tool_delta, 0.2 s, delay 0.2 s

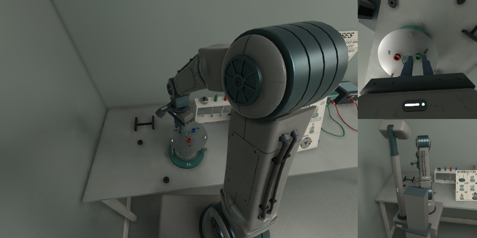R 3 524 423, 1 100 1, -64 0 77, 21. Base. Camera 734, 0 74 67, 100 0 0

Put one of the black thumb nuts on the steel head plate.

R575598510500500418518 B500500500
